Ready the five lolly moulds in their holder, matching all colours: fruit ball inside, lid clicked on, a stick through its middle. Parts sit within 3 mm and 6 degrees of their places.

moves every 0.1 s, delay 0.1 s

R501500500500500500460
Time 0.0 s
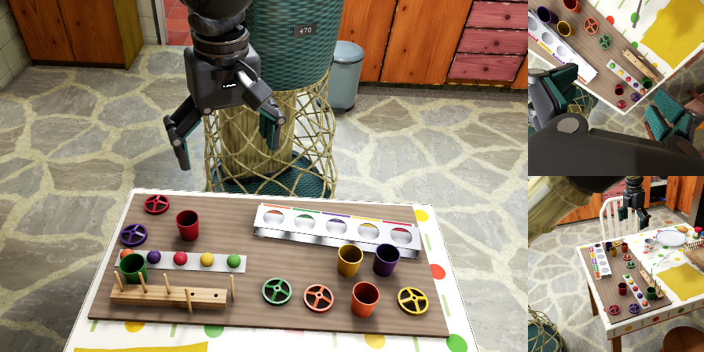C543 R488592367500600501406500466112e395503435

R505500499500500500460
R511501498500500500460
R521508495500500500466
R533517492
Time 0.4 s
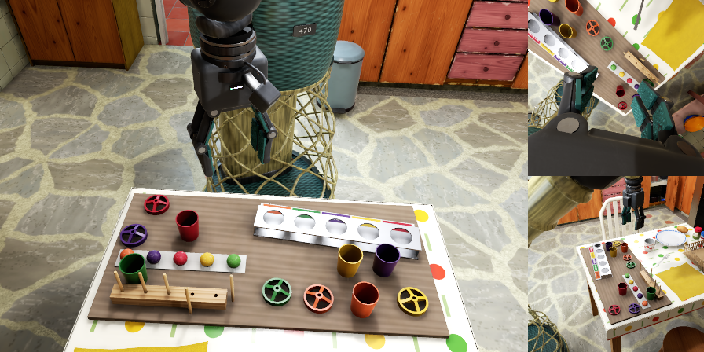C543 R493594366500600501406500466060e400501432

R540525491e537500474
R541529491e538504473
R540531490e540506474
R540531490e540507475
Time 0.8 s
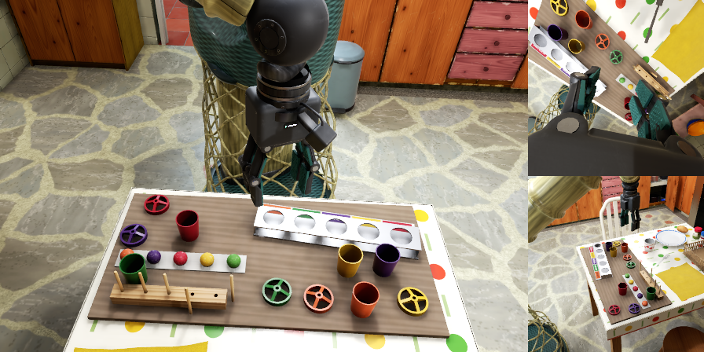C543 R510606361499600501406500466060e417502420

R540532491e540510475
R540532491
R539532490
R538532490
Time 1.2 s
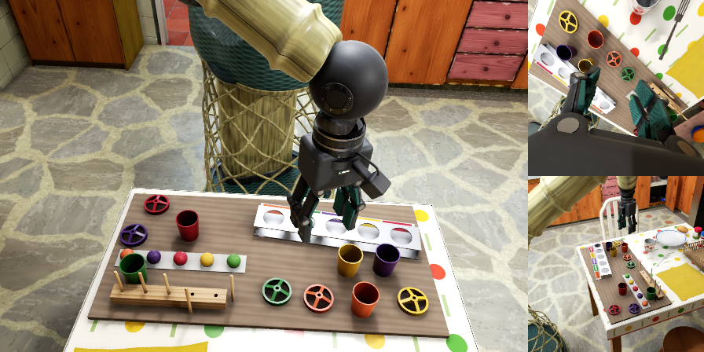C543 R528621356499600501406500466060e436507409

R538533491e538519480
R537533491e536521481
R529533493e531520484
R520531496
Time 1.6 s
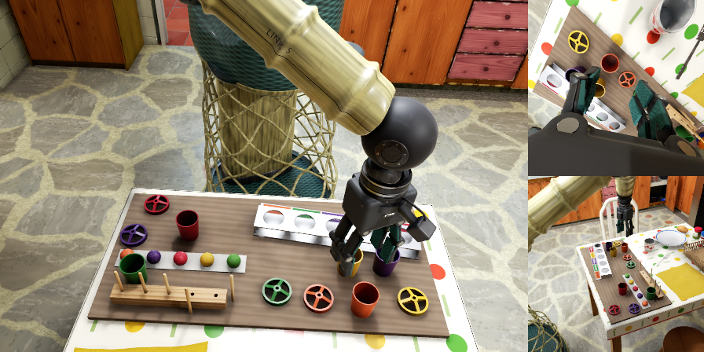C543 R543635352499600501406499466060e453515401

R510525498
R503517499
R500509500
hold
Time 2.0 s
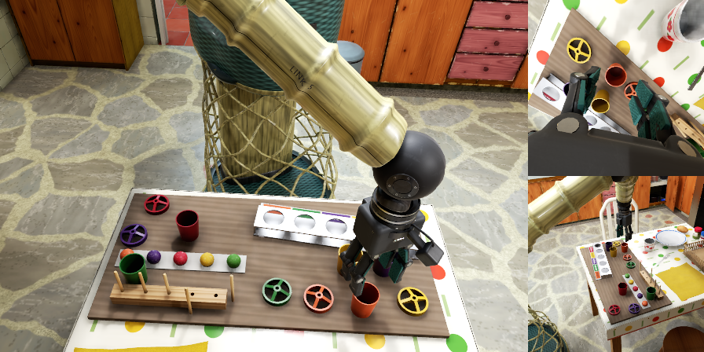C543 R546644351500600500406500466060e458519398

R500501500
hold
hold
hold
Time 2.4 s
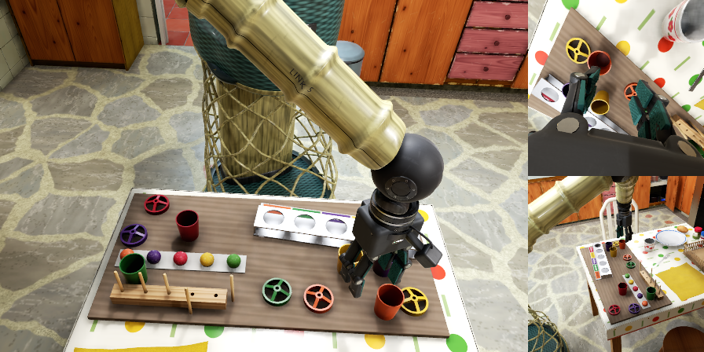C543 R546644351500600500406500466060e458519398

hold
R507500499
R515502498
R523509497e518512494
R526515496e522516493
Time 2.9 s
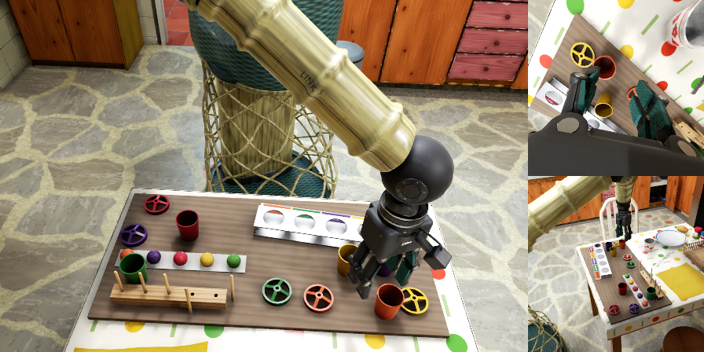C543 R552646350500600500406500466060e463522397

R518515497
R509510499
R503504500
hold
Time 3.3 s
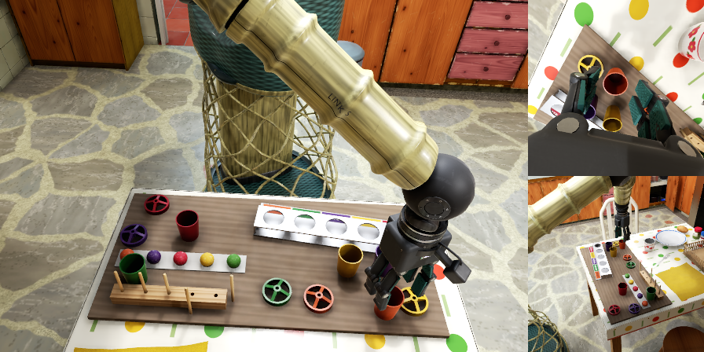C543 R557651349500600500406500466060e468526395

hold
R500500500
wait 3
R500506501
R500512501
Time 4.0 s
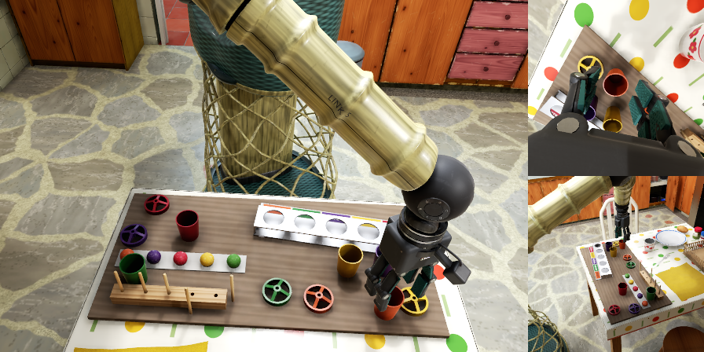C543 R557651349500600500406500466060e469526395

R500515500
R500513500
R500509500
R500505500
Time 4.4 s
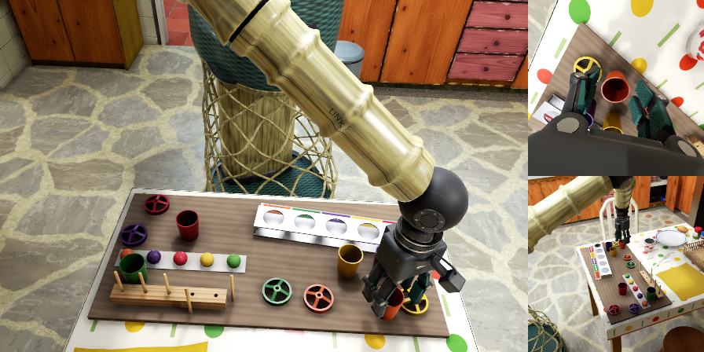C543 R557657349500600500406500466060e470529394

hold
hold
R500499501500500500480
hold
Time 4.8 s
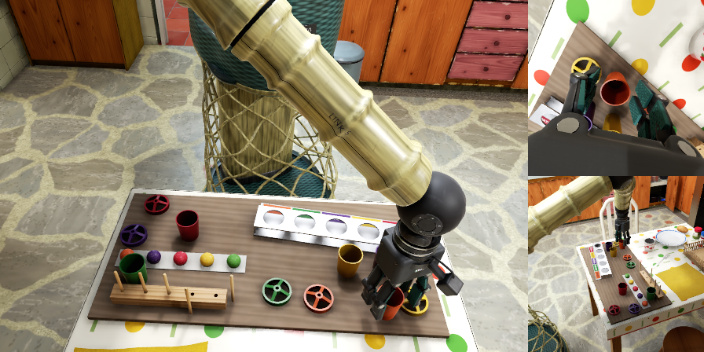C543 R557658349500600500406500466060e471529394

R500500500
hold
hold
hold
R500492501500495500500
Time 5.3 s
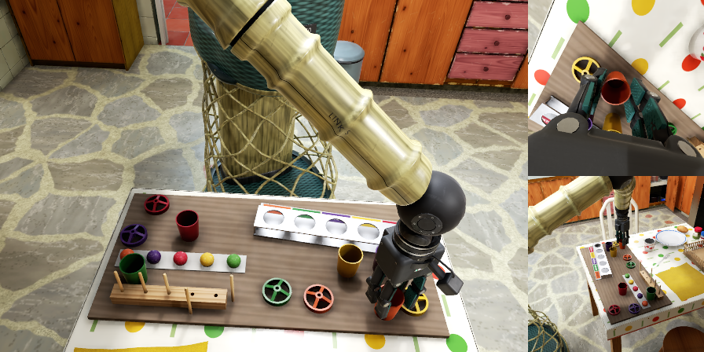C543 R557658349500600500406500466042e470529394

R499483502500490500500e488495501
R493471507499487500500e479488504
R485465514500485500500e472479509
R476468523500484500500e466477512
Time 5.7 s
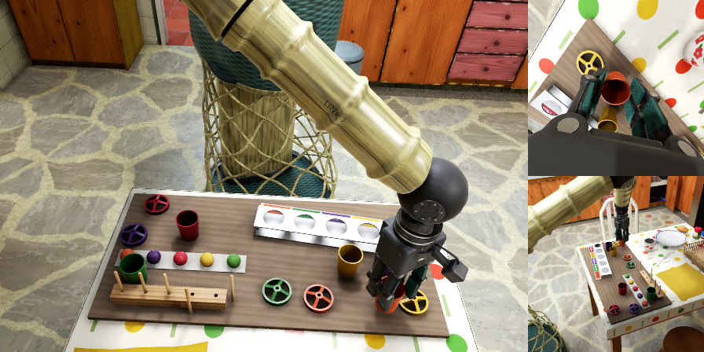C543 R554649352500600500413500451042e462523396

R470477530500483500500e461480512
R466487534500483500500e460485512
R464494535501484500500e461489511
R464500536501484501500e462493510
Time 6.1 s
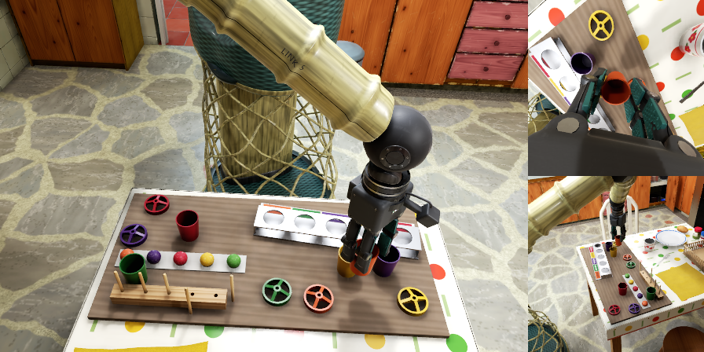C543 R541640365501600499428500431042e444516402

R464503535500484501500e463495510
R463506535500484501500e463497511
R463506536501484501500e464499511
R464507535501484500500e464501512
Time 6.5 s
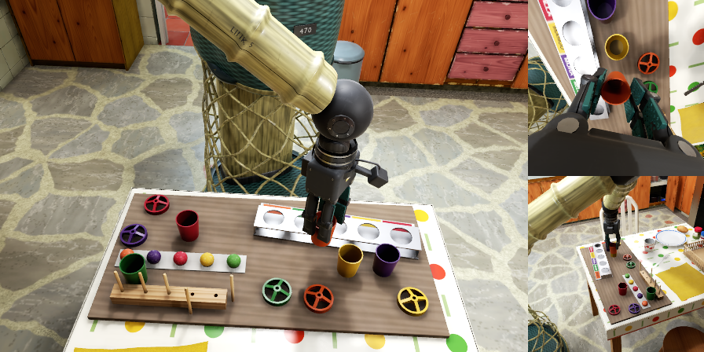C543 R525642381500600499447499415042e428514407

R465508534501484500500e465502512
R469509531500484501500e470504510
R475509525500485501500e477506507
R485510515501486501500e487506502
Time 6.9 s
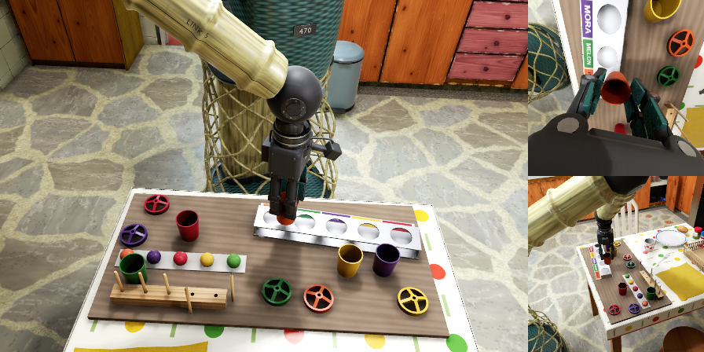C543 R511645396501600499470499405042e414516412

R494509506501489501500e496506498
R499507502500494501500
hold
hold
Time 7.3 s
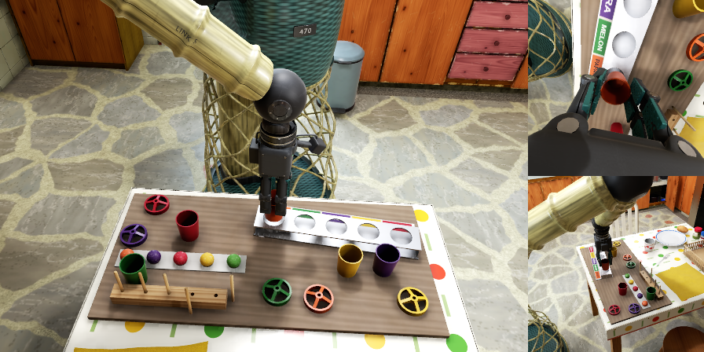C543 R508649398500600500483500401042e414517411

hold
R500500500
hold
hold
R500505502
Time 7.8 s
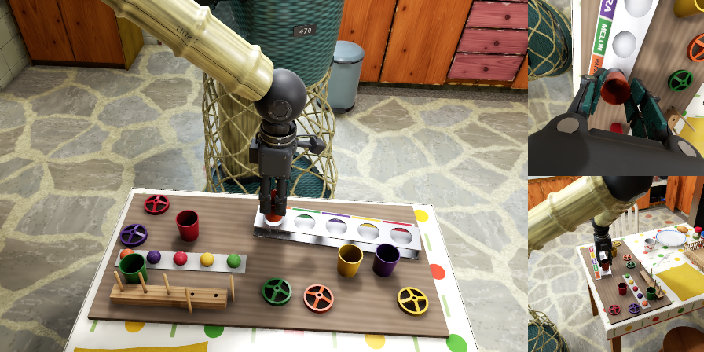C543 R508648399500600500483500402042e414517411

R500512503
R501517502
R501518501
R500513500
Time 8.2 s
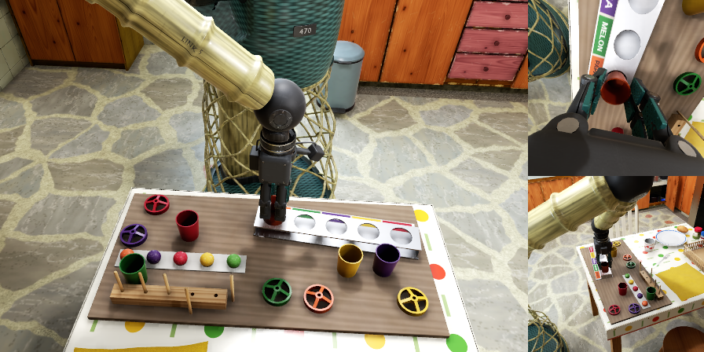C543 R508655399500600500483500401042e417519408

R500506500e499507496
R500502500e497505498
Re499503499
hold
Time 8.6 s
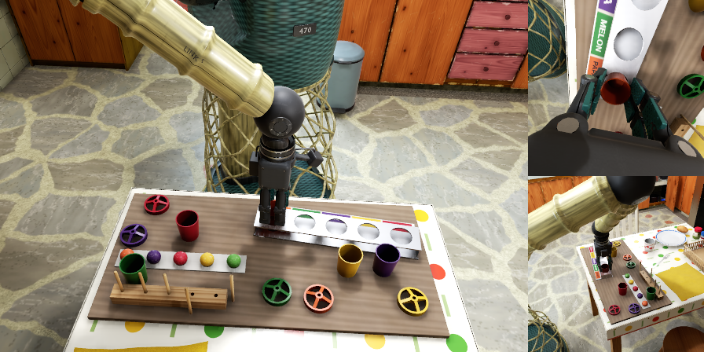C543 R508657399500600500483500402042e417521407

hold
R500501501500500500512
hold
R501500500
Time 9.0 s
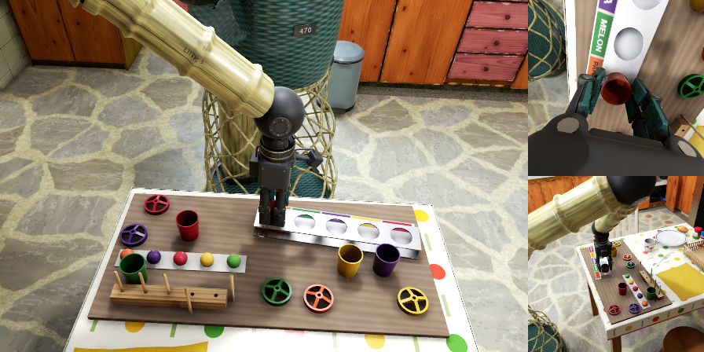C543 R508657399500600500483500402054e417521407

hold
hold
hold
R500492500500504500500
R499482499500508500500
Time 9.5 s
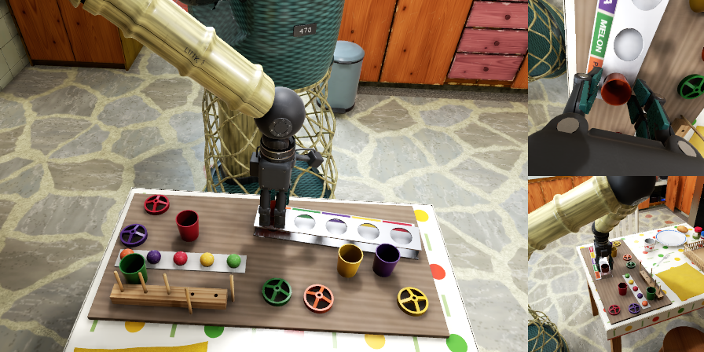C543 R508657399500600500482500402054e417520408

R494469497500512500500
R488463495500514500508
R477469488500514500500e465493523
R466481482501514500500e458504522
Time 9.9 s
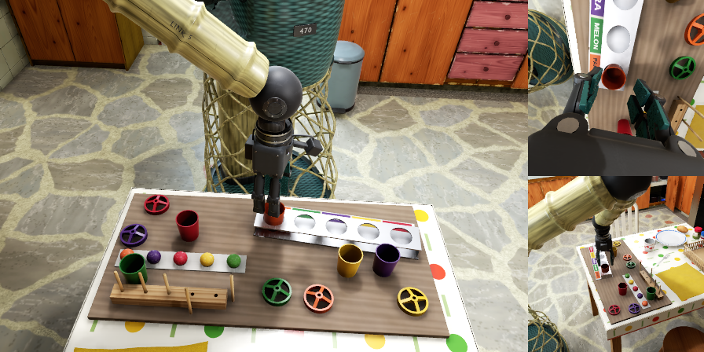C543 R504643397500600499464499407061e406515417

R458490477501514500500e458508523
R456492476500514500500e460510523
R456492476500515501500e462511523
R456493476500515501500e465513522
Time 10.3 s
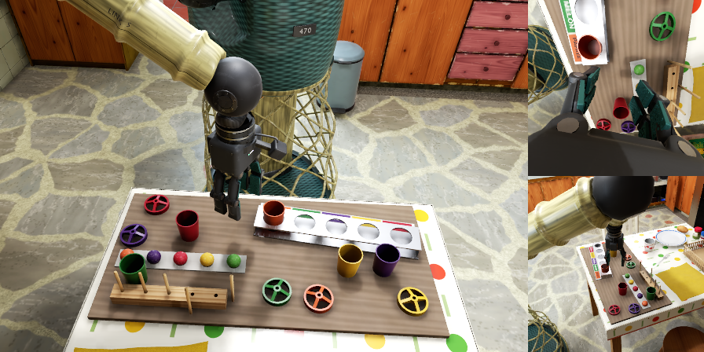C543 R486638388501600500445501417062e387519427

R455494475500514501500e467513522
R455493475499514501500e470512522
R455492475499515501500e473513521
R456493476500515501500e476513520
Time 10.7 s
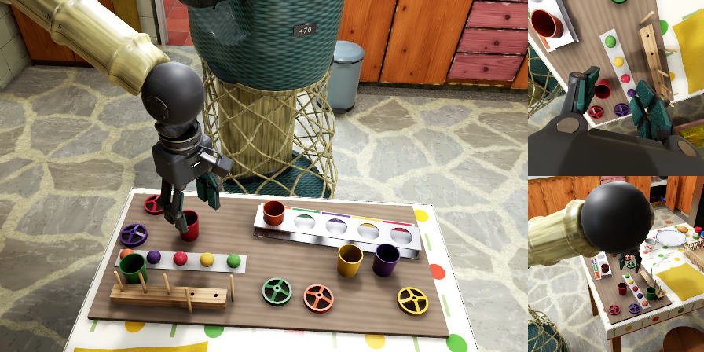C543 R466635377501600500428501431062e373526438

R457494477500514501500e480512517
R461497479500514501500e484511514
R470511483500515501500e491510505
R479526488500515502500e498509496
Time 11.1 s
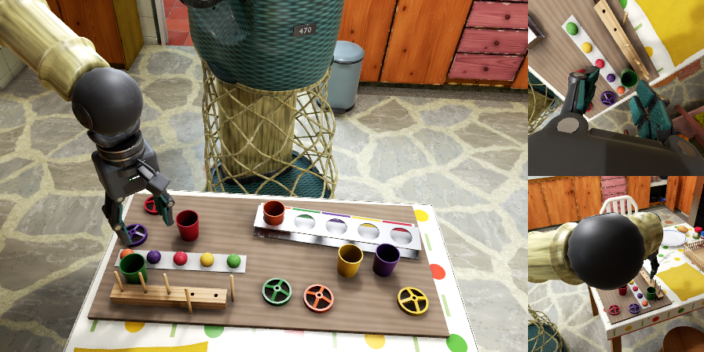C543 R448634368502600500414502449062e365532444

R488535492499514502500e504507490
R495535497499513501500e506506489
R499526500500512500500
R500515500500510500500
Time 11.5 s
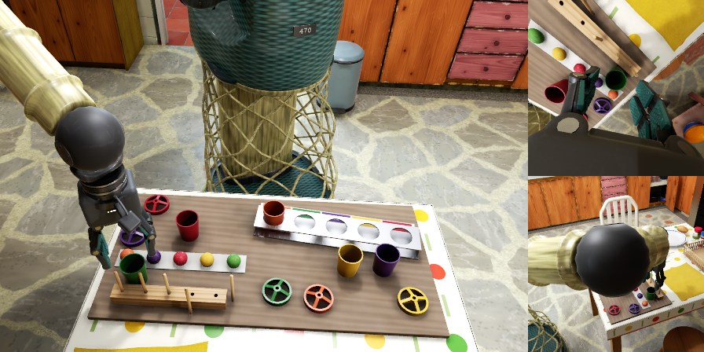C543 R443648365500600500405500468062e367535440

R501507500499506500500
hold
hold
R500499500
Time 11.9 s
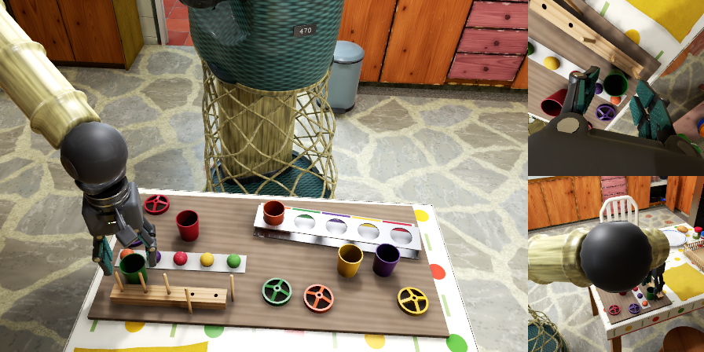C543 R443651365500600500403500475062e368535439

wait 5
R501499501
hold
hold
hold
R501506501
R500512501
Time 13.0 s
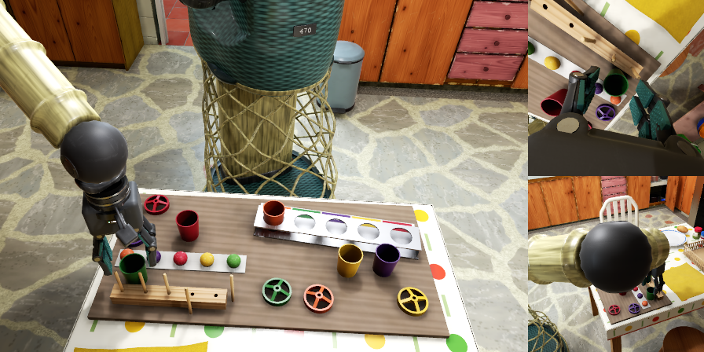C543 R443651365500600500403500475062e368535439

R500514501
R500513501e502506495
R501509500e501505496
R501504500e500503498
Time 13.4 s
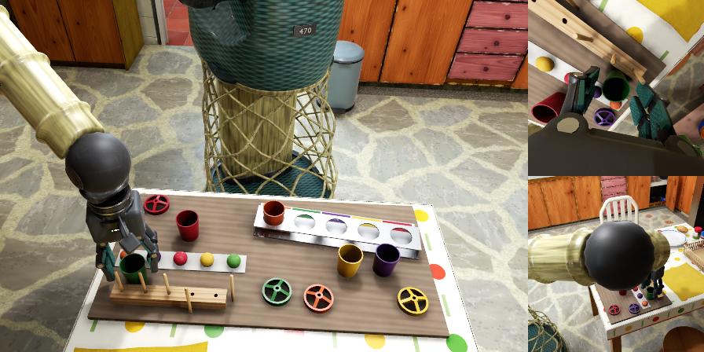C543 R443657366500600500403500475062e369536436

hold
R500500501
R500500501500500500479
hold
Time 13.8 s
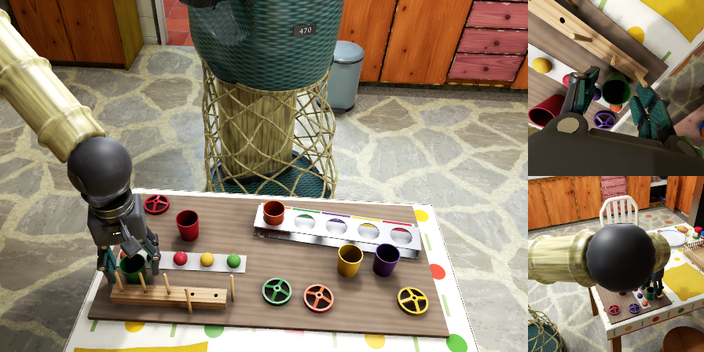C543 R443658366500600500403500475062e369537436

hold
hold
R500499500
hold
hold
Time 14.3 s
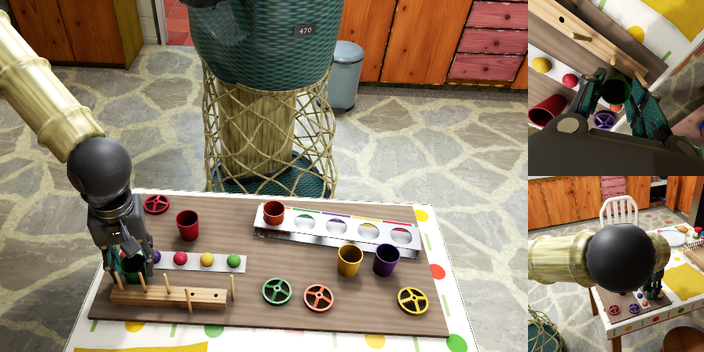C543 R443658366500600500403500475043e369537436

hold
R501493500
R503485501
R508474504
R516467507e502487506
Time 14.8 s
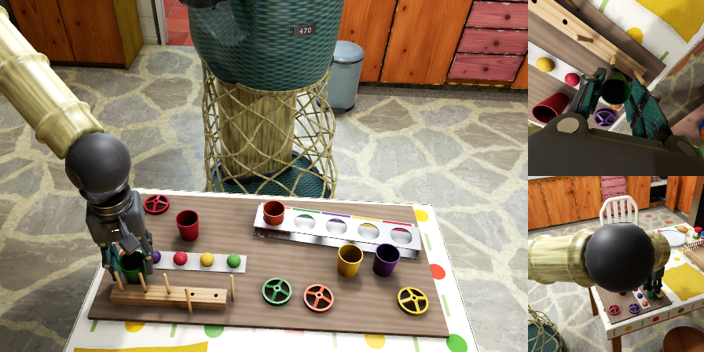C543 R444654366500600500403500475043e369534438

R526469511e508484500
R534475513e515481494
R539481515500495500500e521481489
R541487517501489500500e522483487
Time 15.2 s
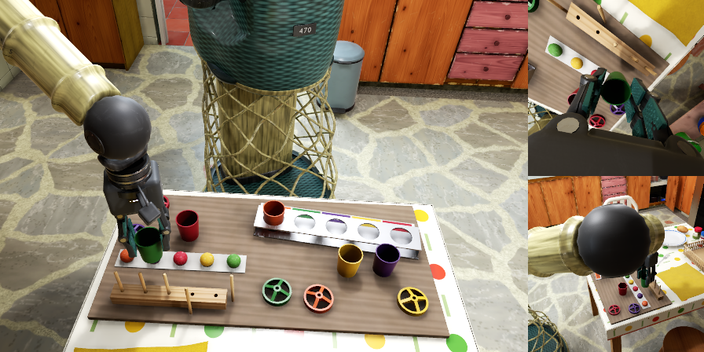C543 R456641370500600500403500474043e374526436

R542491518501485500500e524485484
R543495517500483500500e526488482
R543498517500482500500e528489481
R543499517500482499500e529489482
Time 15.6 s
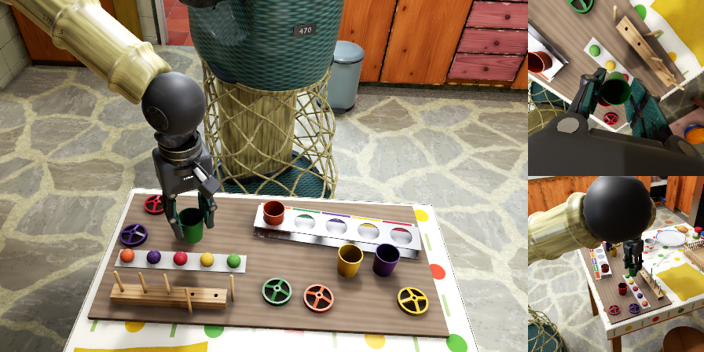C543 R475638378499600500412499453043e386519428

R544499517500482499500e531490481
R543500517500482499500e532492481
R544501518501482499500e534493481
R543501518501482500500e535494482
